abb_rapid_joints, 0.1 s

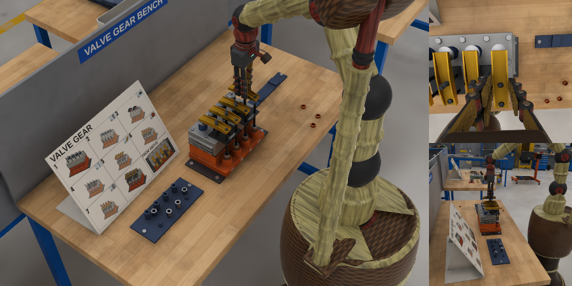R joints 12 3 28 97 0 51 -21, 536 -109 228, 0 -1 -100, 15 -99 1, 26. Torso joints 190. Base. Camera -424 941 1451, 50 -47 -72, -70 -71 -2
MoveAbsJ [12.1,3.1,28.2,97.5,-0.3,50.8,-20.8], vmax, fine, tool0;
g_MoveTo 26.5;
Set_torso [190.1];
Set_base [0.0,0.0,0.0];

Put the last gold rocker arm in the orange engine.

MoveAbsJ [12.1,3.2,28.5,97.6,-0.3,50.2,-20.8], vmax, fine, tool0;
g_MoveTo 17.6;
Set_base [0.2,-0.2,0.0];
